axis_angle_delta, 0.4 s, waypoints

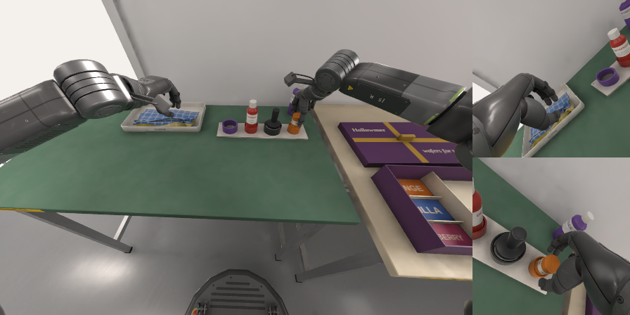R 665 -211 923, -4 0 -100, 100 0 -4, 55, tips 15 11 124, 24 82 125, 6 82 125, -10 41 62, -21 39 56. L 568 208 1013, 41 0 -91, -89 21 -40, 17, tips 15 -31 124, 24 -63 125, 6 -63 125, -10 -40 66, -21 -39 59. Base. Camera 152 3 1273, 66 2 -75, 3 -100 0

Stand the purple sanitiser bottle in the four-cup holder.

right position: 1.5 -0.3 7.2; rotation: 0.02 -1.00 0.00 4.2; gripper: 4.1; thumb: 0.1 0.7 0.0; index: 0.0 -0.6 0.0; middle: 0.1 -0.6 0.0; ring: 0.0 0.0 0.4; little: 0.0 0.0 0.3
left position: 0.0 0.0 0.0; gripper: 1.7; thumb: 0.0 0.1 0.0; index: 0.0 0.0 0.0; middle: 0.0 0.0 0.0; ring: 0.0 0.0 0.0; little: 0.0 0.0 0.0
base: 0.0 0.0 0.0
